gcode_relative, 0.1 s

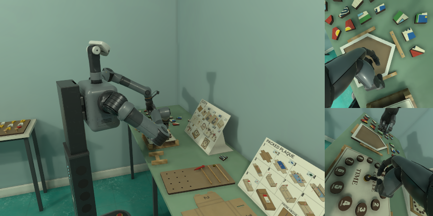R 525 87 75, 1 1 -100, 51 86 1, 0, tips 17 35 107, 25 58 109, 6 43 73, -13 40 64. L 601 355 108, 8 -70 -71, -8 -71 70, 14, tips 17 -25 107, 26 -68 109, 6 -44 74, -13 -40 67. Base. Camera -292 -1381 830, 46 83 -32, 87 -49 -2

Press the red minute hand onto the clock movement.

T2 G91 G1 X0.0 Y0.0 Z0.0 A0.0 B0.0 C0.0 S14.1
